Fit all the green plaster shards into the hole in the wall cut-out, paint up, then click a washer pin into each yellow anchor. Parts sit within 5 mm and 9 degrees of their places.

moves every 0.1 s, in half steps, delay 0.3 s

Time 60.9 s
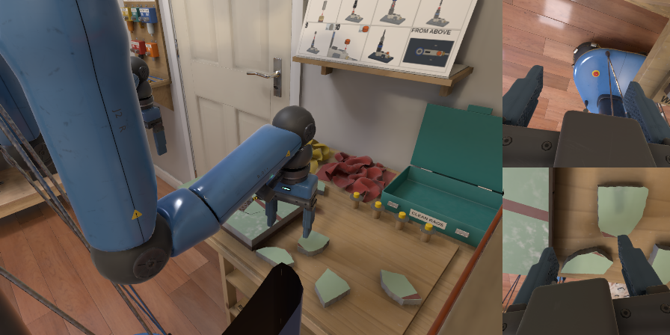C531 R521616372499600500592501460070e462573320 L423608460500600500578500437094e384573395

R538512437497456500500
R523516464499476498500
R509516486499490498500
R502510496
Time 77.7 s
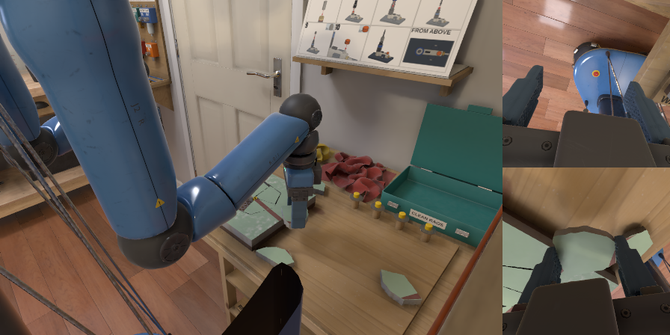C531 R523613382500600500507500400063e468573326 L423608460500600500578500437094e384573395

R467500526500426500500
R469498525500426500500
R469498525500426500500
R467498526500426500500
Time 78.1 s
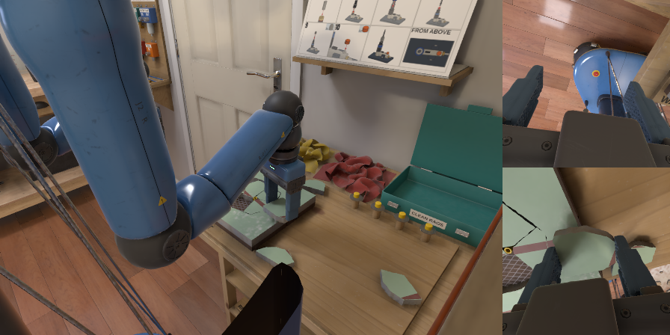C531 R515613388500600499560500420063e468573327 L423608460500600500578500437094e384573395

R468500528500426500500
R468500528501426502500
R467498526501426502500
R467498526500426500500
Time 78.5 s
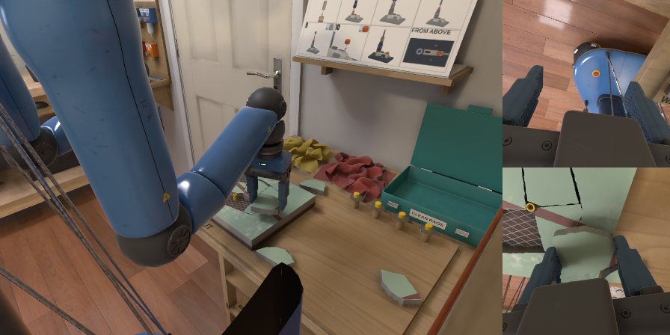C531 R508613394501600499594499466063e468573327 L423608460500600500578500437094e384573395

R467498526500424500500
R467500526500426500500
R467500526500428500500
R469500525500430500500
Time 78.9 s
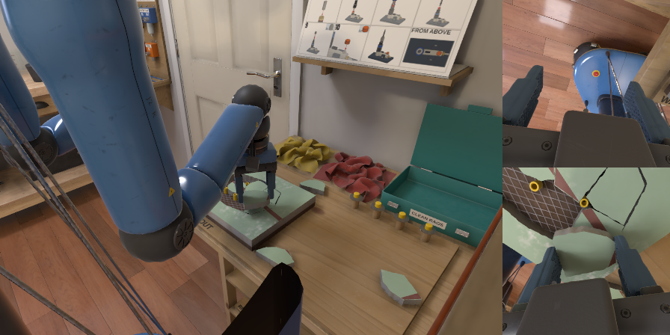C531 R501613400501600499597499523063e468572329 L423608460500600500578500437094e384573395

R475504520500440500500
R481510514500456500500
R489514508500474500500
R495514504501488502500
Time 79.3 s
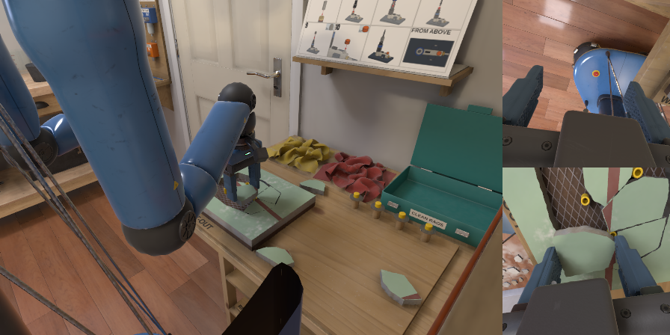C531 R494613406501600500571499570063e468572332 L423608460500600500578500437094e384573395

R500508500
hold
R500500500
hold
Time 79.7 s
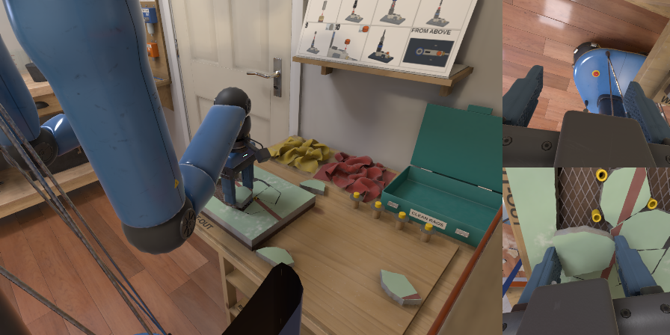C531 R492617407501600500557500582063e468572332 L423608460500600500578500437094e384573395

hold
R497500500500498500500
R497504500
R500508500
R500510500
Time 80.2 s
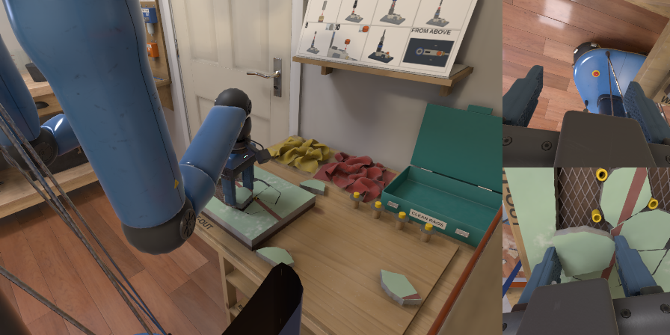C531 R492617408500600500557500582063e468572332 L423608460500600500578500437094e384573395

R500510500500498500500
R500498500500500500500
R499500498500500500500
R502500499
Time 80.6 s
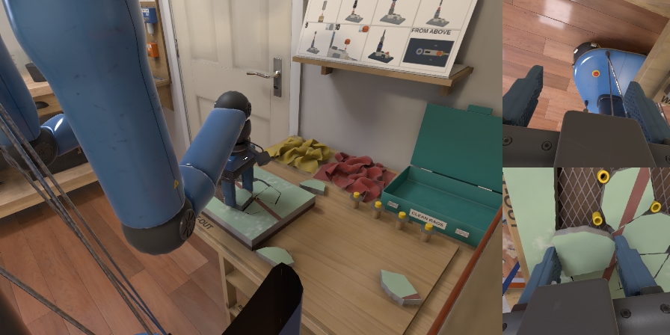C531 R492618408501600500557500582063e468572332 L423608460500600500578500437094e384573395

hold
hold
hold
R499500498500498500500
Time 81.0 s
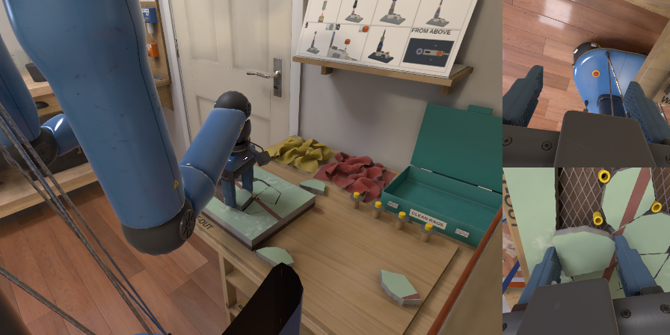C531 R492618408501600500556500583063e468572332 L423608460500600500578500437094e384573395

R499502498
R499504498
hold
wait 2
R500506500
